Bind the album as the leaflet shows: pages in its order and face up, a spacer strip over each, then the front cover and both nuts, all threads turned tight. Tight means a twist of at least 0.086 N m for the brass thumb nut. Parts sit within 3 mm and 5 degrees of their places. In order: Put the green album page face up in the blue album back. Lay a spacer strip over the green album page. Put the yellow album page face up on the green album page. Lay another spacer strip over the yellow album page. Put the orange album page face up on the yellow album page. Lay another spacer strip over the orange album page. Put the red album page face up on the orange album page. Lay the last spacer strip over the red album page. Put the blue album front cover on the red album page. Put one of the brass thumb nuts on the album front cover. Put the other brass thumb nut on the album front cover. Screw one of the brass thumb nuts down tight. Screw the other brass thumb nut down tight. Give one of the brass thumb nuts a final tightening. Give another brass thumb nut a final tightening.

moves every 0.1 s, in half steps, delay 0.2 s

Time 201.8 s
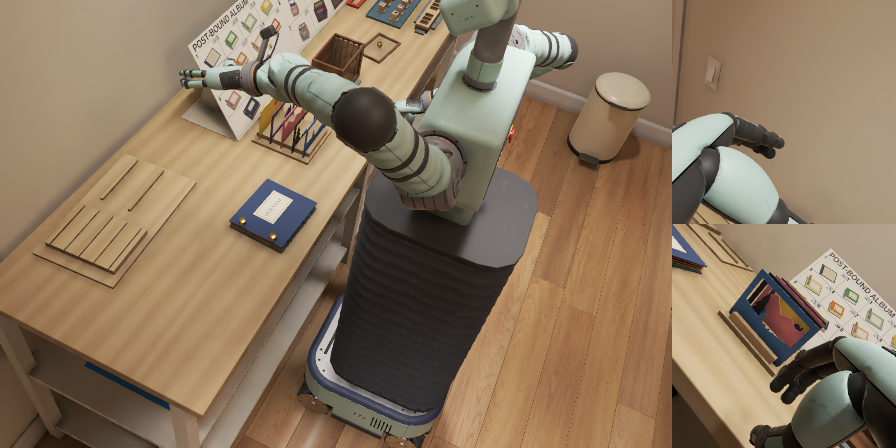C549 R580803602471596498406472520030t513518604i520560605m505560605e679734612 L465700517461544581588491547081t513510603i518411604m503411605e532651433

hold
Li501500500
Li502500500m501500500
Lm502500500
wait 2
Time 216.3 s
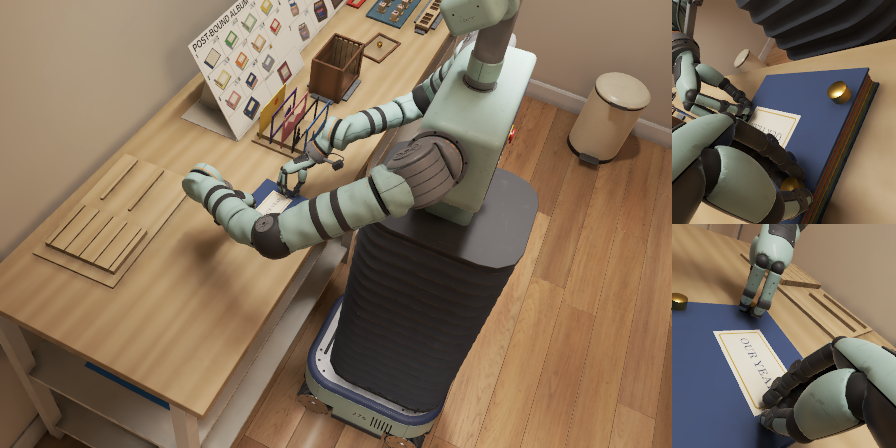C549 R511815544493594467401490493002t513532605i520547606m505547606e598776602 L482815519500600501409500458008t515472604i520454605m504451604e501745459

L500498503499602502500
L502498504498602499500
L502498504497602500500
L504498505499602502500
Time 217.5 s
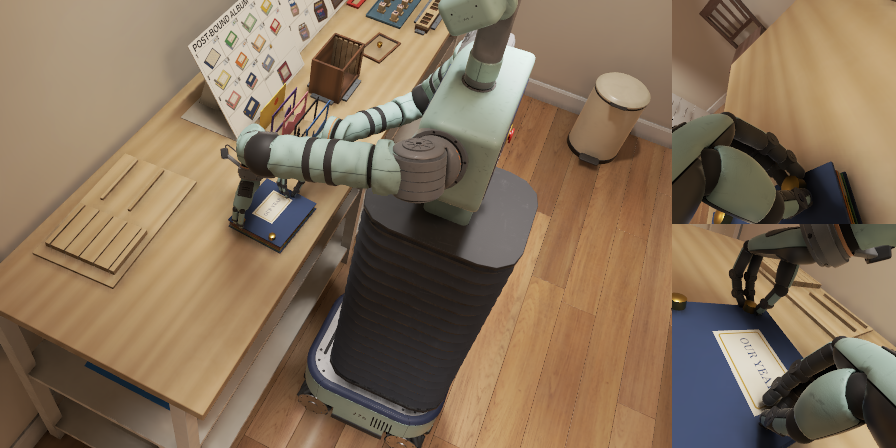C549 R511816544494594466401491493002t513532605i520547606m505547605e599776602 L482815519500600500522500598008t514472604i520452605m506449605e497726487

R503518500 L503498500498470499500t500502500i500499500m500499500
L503498500498422499500t500502500i500498500m500498500
L503498500500402500500t499502500i500498500m500498500e513540503
L502498501500400500500t500504500i500497500m500497500
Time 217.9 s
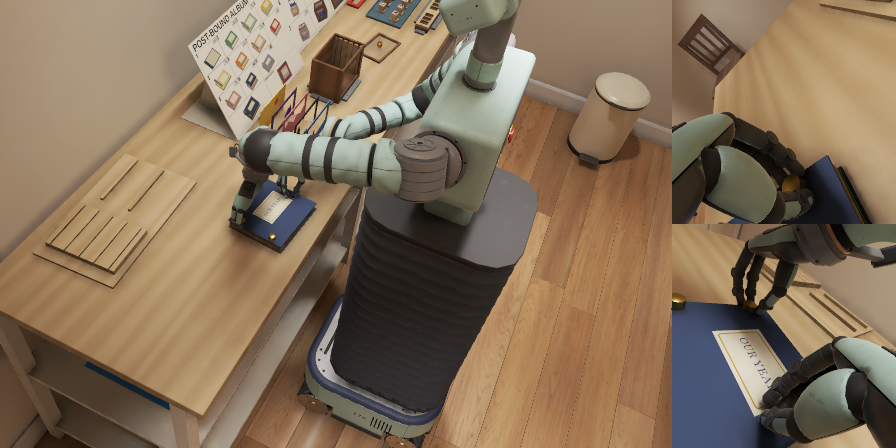C549 R511815544494594466401491493002t513532605i520547606m505548605e598776602 L482815519500600499512501599013t515474604i521450605m505447605e497725488

L501500498500400500500t500503500i499497500m500497500
Rm501511506 L501500498502400501500t500502500i499498499m500498500
L498498499502402501500
L498498499500402500500t499500500i500498500
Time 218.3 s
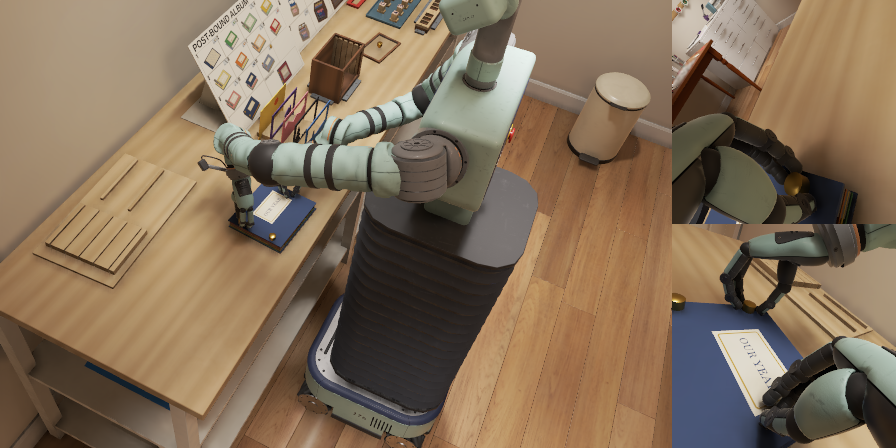C549 R511815544493594466401490493002t513532605i520547606m505548605e598776602 L482815519500600499447500585019t515477604i521447605m505444605e499731488

L500500497501400498500
L500500497503400500500t498501500i500498501m500499500
Rm500510505 L500500497502402501500
L500500497502400501500e513540404
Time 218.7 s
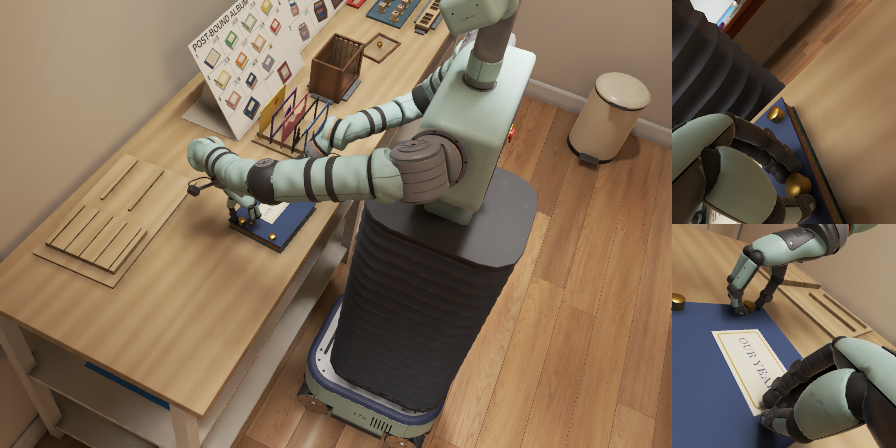C549 R511815544493594466401490493002t513532605i520547606m506548606e598776602 L482815519500600500403500523020t514477604i520445605m505444605e499737480

L498500499502400501500
L498500499502400501500t500498500i500503500m500502500
L500500500502400501500t500496500i500505500m500504500
Rm500510505 L500498500502406501500e553546417
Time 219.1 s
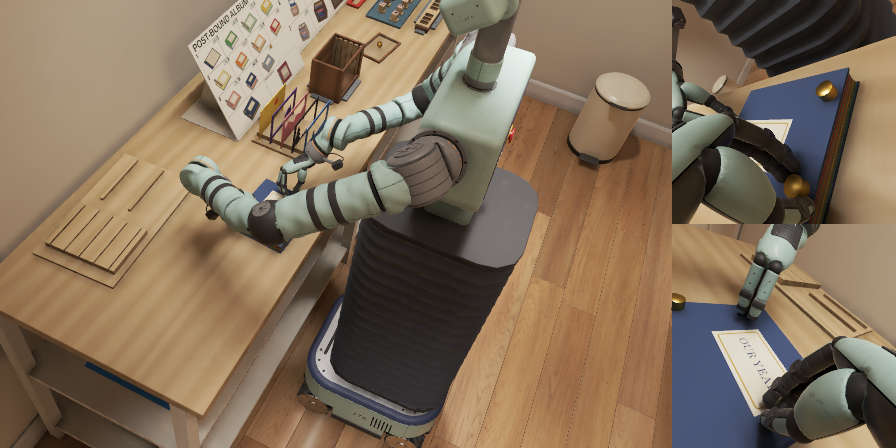C549 R511815544493594466401490493002t513532605i520547606m506547605e598776602 L482815519500600499414499449022t513478604i520444605m505443605e501745460

L500498500504436501500t500496500i500505500m500504500
L500498500503470502500i500505500m500504500
Rm500509505 Lt500502500i500502500m500504500
Li499500499m500502500
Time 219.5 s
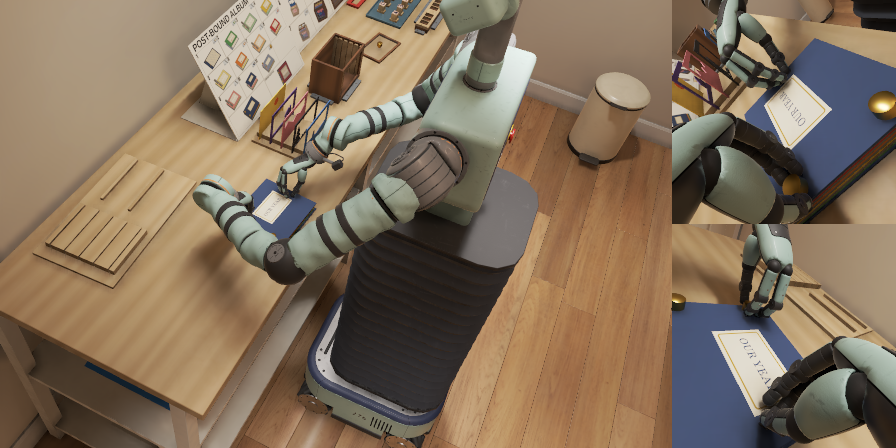C549 R511815544493594466401490493002t513532605i520547606m505547605e598776602 L482815519501600500456500410014t512475604i520449605m505448605e510753444

Lt501494499i499504499m500501499
Lt501487497i498507498m500504498
Lt502485496i499508498m499505498
L499498502500506500500t501490497i499507498m499504498
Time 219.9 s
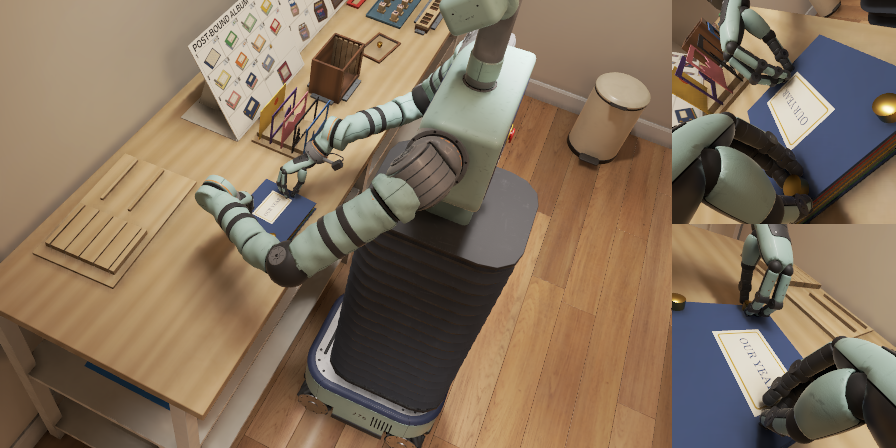C549 R511815544493594466401490493002t513532605i520547606m505547605e598776602 L482815519500600500458500409013t513475604i520450605m506449605e511754442

L500500503500542500500t501490497m500505498
L502500501500582500500t501489497i498508498m500505498
L500500503500598500500t501487496i498507497m500505498
L499500502498602499500t501485495i498507497m500505498
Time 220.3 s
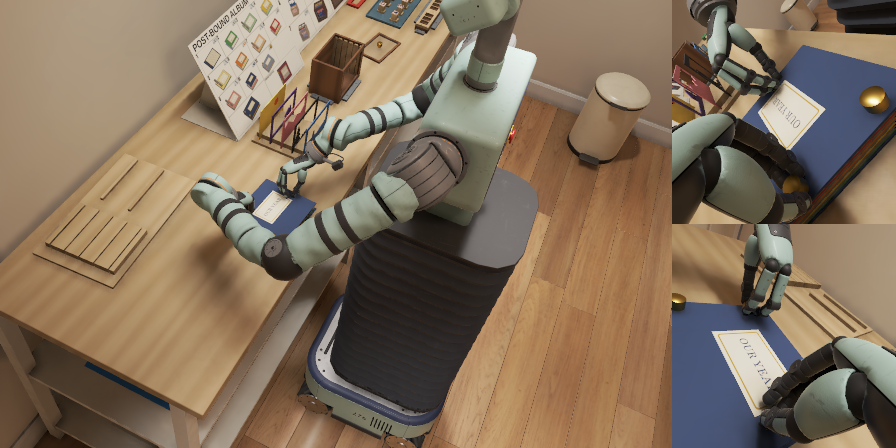C549 R511815544493594467401490493002t513532605i520547606m505547605e598776602 L482815519500600500431500427010t513474604i520452605m505450604e506750449

L499500502497604500500t500484495
Rm501510505 L500500503499602502500i499508497
L500500503500602500500m500505498
L502500501498602499500
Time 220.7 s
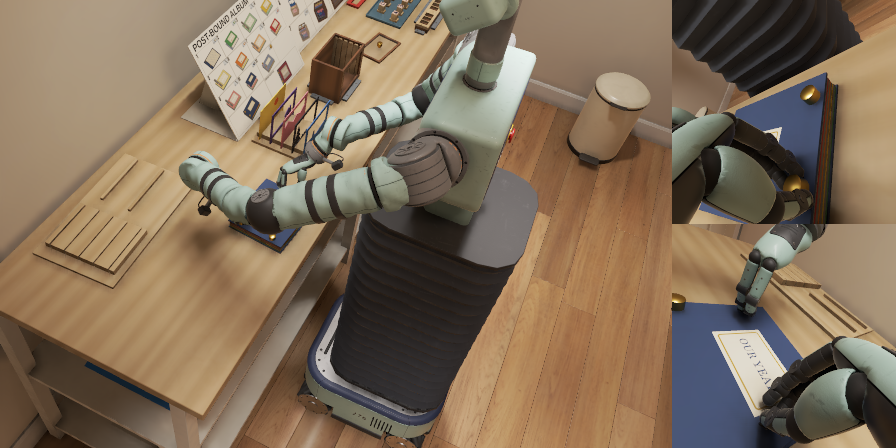C549 R511815544493594466401490493002t513532605i520547606m505547605e598776602 L482815519500600500400500496009t515473604i520451605m505451604e499740470

L502500501497602500500
L502498501499602502500t497485495
Rm500510505 L500498500500602500500
L499498502500602500500
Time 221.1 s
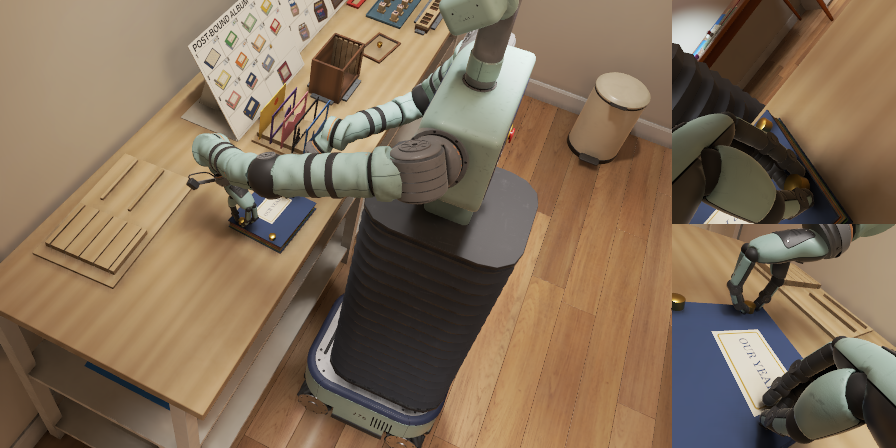C549 R511815544493594466401490493002t513532605i520547606m506547605e598776602 L482815519500600500425500567009t515473604i521451605m505451605e499734485

L500498503499602502500e494474511
L502498501499604502500
L502498501500604500500
L502498501498596499500t499489497i498506498m500505498
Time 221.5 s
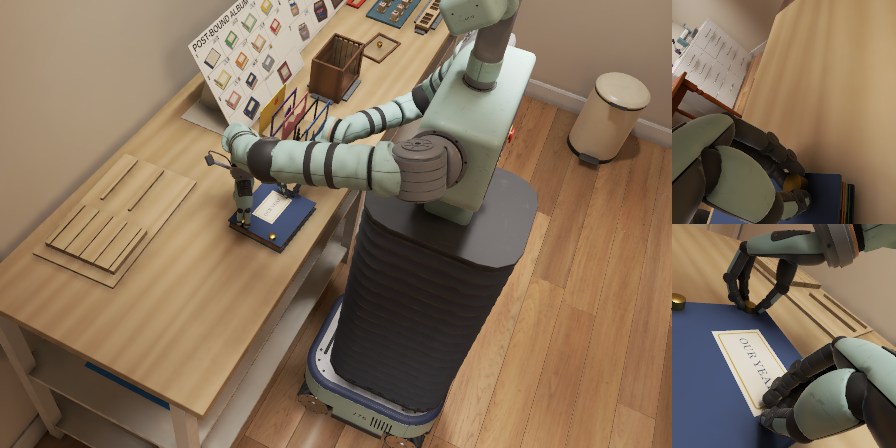C549 R511815544493594466401490493002t513532605i520547606m505547605e598776602 L482815519500600500484500599009t513472604i521451605m505450605e498729488

L502498501498564499500t500496499i499502499m500502499
Lt500501500i500499500m500499500
L500498500500468500500t500501500i500499500m500499500
L500500500502420501500t500502500i500498500m500498500
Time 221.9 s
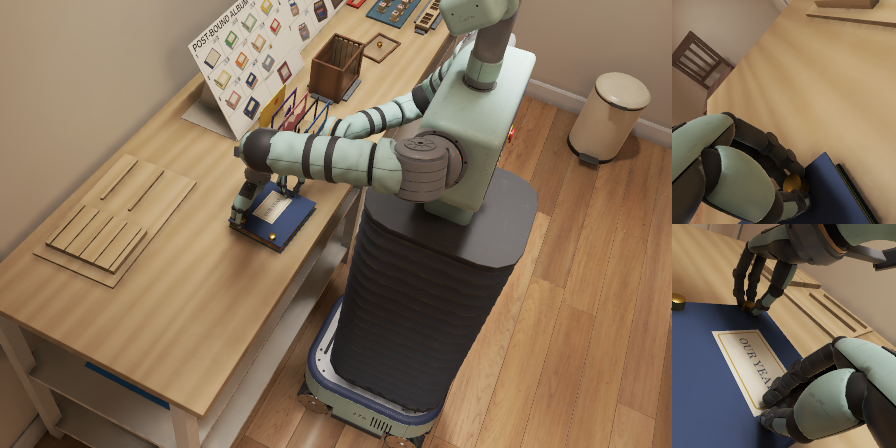C549 R511815544493594466401490493002t513532605i520547606m505547605e598776602 L482815519500600499541501591010t513473604i521451605m505449605e496723487

L501500498500402500500t500502500i500498500m500498500
L501500498501400498500t500505500i500494500m500496500
L500498500502400501500t500505500m500495500e510538490
L500498500500400500500t501505500i499496500
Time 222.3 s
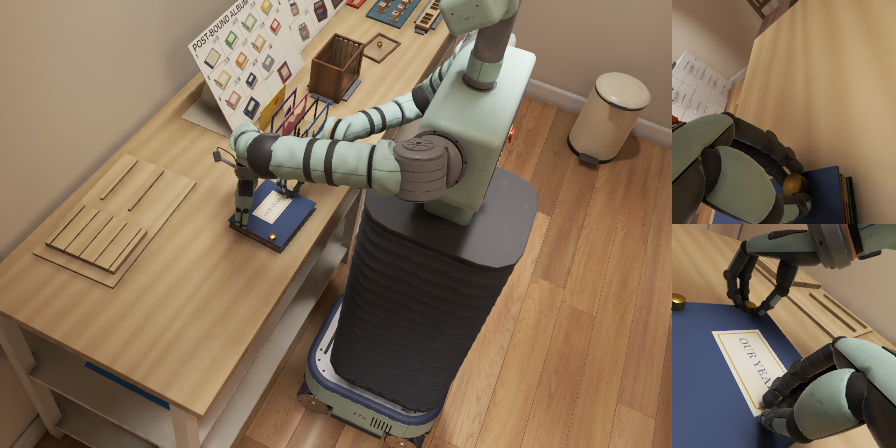C549 R511815544493594466401490493002t513532605i520547606m505547605e598776602 L482815519500600499483501599015t512475604i521448605m505447605e497727488

L501500498500400500500t501501500m500498500
Rm500510505 L501500498500402500500t500499500
L503498502503402500500m500501500
Rm500512506 L508500506503400500500t501499500i497501499
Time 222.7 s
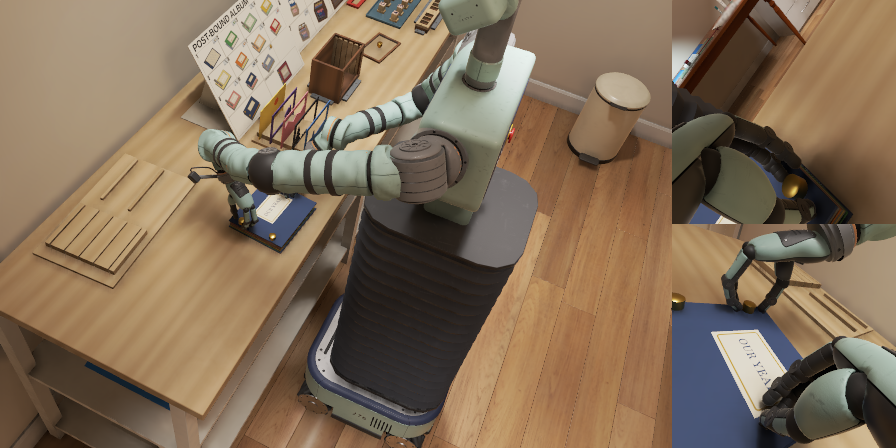C549 R511816544494594466401491493001t513532605i520547606m505545604e598776602 L482815519499600499419500559025t512479604i522442606m505442605e499735485

L508500509501398498500i495501499
Rm501515507 L507498510503398500500
L500498503502398501500i499499500e525544398
Rm501515507 L500498497502400501500t500498500i501500501m500503500
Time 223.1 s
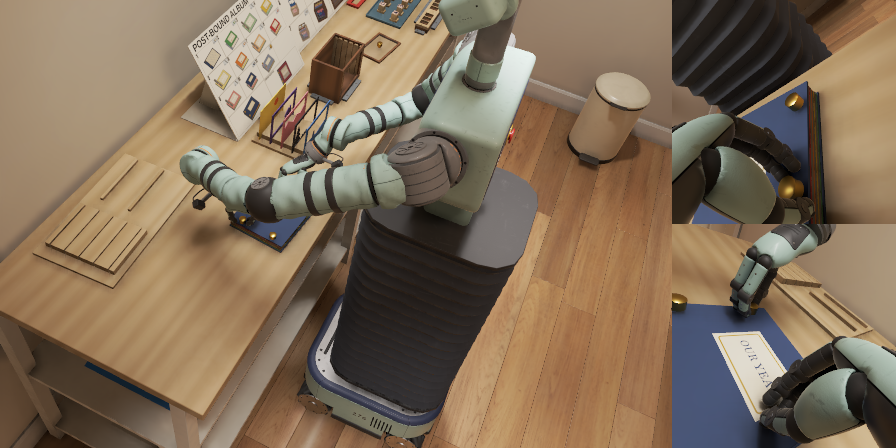C549 R511816544494594467401491493000t513533605i520547606m505544604e598776602 L482815519500600499401500486022t513478604i519444605m505443605e499740471

L500498497502400501500t500495500i501502501m500505500
Rm501515507 L500498500503406502500i501503500
Rm501516507 L499498502504436501500t500496500i500505500m499500500
L499498502504470501500t500496500i500505500m500500499
